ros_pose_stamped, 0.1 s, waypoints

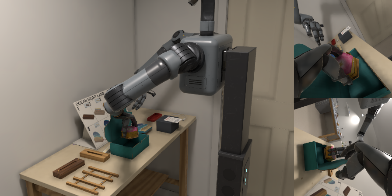R 517 -112 205, 30 63 -71, -65 68 33, 53, tips 16 12 124, 27 82 125, 6 81 125, -13 40 67. L 462 38 121, 1 -12 -99, -1 99 -12, 85, tips 16 3 124, 28 -99 125, 6 -98 125, -14 -43 56. Base. Camera -368 1287 762, 47 -83 -29, -87 -49 -2
right_pose: {position: {x: 0.5167, y: -0.1124, z: 0.2049}, orientation: {x: -0.289, y: 0.880, z: 0.273, w: 0.262}}
right_gripper: {position: 0.0529}
right_thumb: {thumb_x: 0.0164, thumb_y: 0.0121, thumb_z: 0.1238}
right_index: {index_x: 0.0267, index_y: 0.0816, index_z: 0.1245}
right_middle: {middle_x: 0.0056, middle_y: 0.0813, middle_z: 0.1247}
right_ring: {ring_x: -0.0131, ring_y: 0.0402, ring_z: 0.0670}
left_pose: {position: {x: 0.4619, y: 0.0378, z: 0.1207}, orientation: {x: -0.005, y: 0.998, z: -0.062, w: 0.005}}
left_gripper: {position: 0.0847}
left_thumb: {thumb_x: 0.0161, thumb_y: 0.0029, thumb_z: 0.1240}
left_index: {index_x: 0.0283, index_y: -0.0989, index_z: 0.1248}
left_middle: {middle_x: 0.0056, middle_y: -0.0977, middle_z: 0.1254}
left_ring: {ring_x: -0.0135, ring_y: -0.0427, ring_z: 0.0564}
base: {forward: 0.0000, left: 0.0000, turn_left: 0.000}

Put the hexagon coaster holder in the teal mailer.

right_pose: {position: {x: 0.5162, y: -0.1117, z: 0.2053}, orientation: {x: -0.285, y: 0.881, z: 0.271, w: 0.262}}
right_gripper: {position: 0.0530}
right_thumb: {thumb_x: 0.0163, thumb_y: 0.0116, thumb_z: 0.1238}
right_index: {index_x: 0.0267, index_y: 0.0813, index_z: 0.1245}
right_middle: {middle_x: 0.0056, middle_y: 0.0805, middle_z: 0.1247}
left_pose: {position: {x: 0.4638, y: 0.0446, z: 0.1007}, orientation: {x: -0.005, y: 0.998, z: -0.062, w: 0.005}}
left_gripper: {position: 0.0705}
left_thumb: {thumb_x: 0.0192, thumb_y: -0.0291, thumb_z: 0.1240}
left_index: {index_x: 0.0276, index_y: -0.0841, index_z: 0.1276}
left_middle: {middle_x: 0.0046, middle_y: -0.0816, middle_z: 0.1243}
left_ring: {ring_x: -0.0134, ring_y: -0.0425, ring_z: 0.0564}
